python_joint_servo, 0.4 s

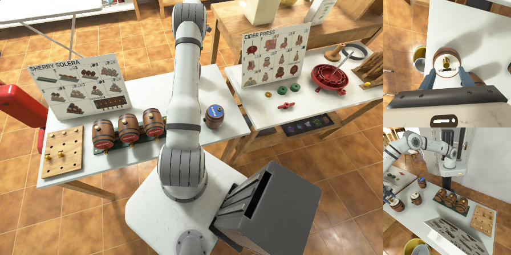R joints 58 62 59 0 60 -125, 433 -596 166, 0 2 -100, -92 39 1, 57. Torso joints 600. Base. Head -55 61. Camera -39 96 833, 28 -40 -87, -82 -57 0
arm.servo_j([1.013, 1.074, 1.036, 0.007, 1.049, -2.190])
arm.gripper.move(0.057)
torso.move(0.600)
base.move(0.000, 0.000, 0.000)
head.move(-0.960, 1.064)

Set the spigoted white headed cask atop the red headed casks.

arm.servo_j([0.867, 0.950, 1.363, -0.519, 0.733, -1.668])
arm.gripper.move(0.108)
